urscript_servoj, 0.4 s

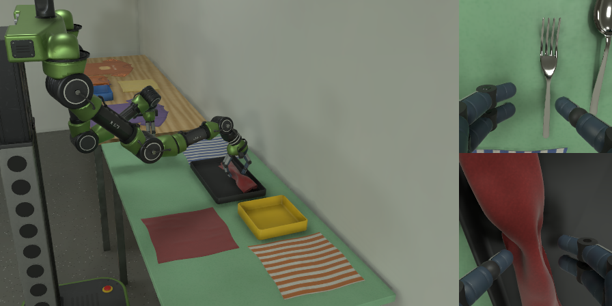R joints -19 38 61 -15 -61 -157, 725 -27 43, 0 0 -100, -100 3 0, 46, tips 0 -32 146, 12 31 147, -12 31 147. L joints 14 0 121 -40 -104 -122, 423 380 73, 0 0 -100, 2 100 0, 40, tips 0 29 145, 12 -28 147, -12 -28 147. Torso joints 637. Base. Camera 84 -1785 1014, 30 86 -43, 95 -31 3
servoj([-0.3284, 0.6581, 1.0585, -0.2594, -1.0583, -2.7363]) # right
rq_move(162) # right
set_thumb([0.000, -0.032, 0.146]) # right
set_index([0.012, 0.031, 0.147]) # right
set_middle([-0.012, 0.031, 0.147]) # right
servoj([0.2512, -0.0013, 2.1119, -0.6942, -1.8168, -2.1225]) # left
rq_move(175) # left
set_thumb([0.000, 0.029, 0.145]) # left
set_index([0.012, -0.028, 0.147]) # left
set_middle([-0.012, -0.028, 0.147]) # left
set_torso([0.637])
set_base([0.000, 0.000, 0.0000])

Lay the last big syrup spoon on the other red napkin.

servoj([-0.3217, 0.6514, 1.1673, -0.2482, -1.1636, -2.7580]) # right
rq_move(160) # right
rq_move(174) # left
set_middle([-0.012, -0.027, 0.147]) # left
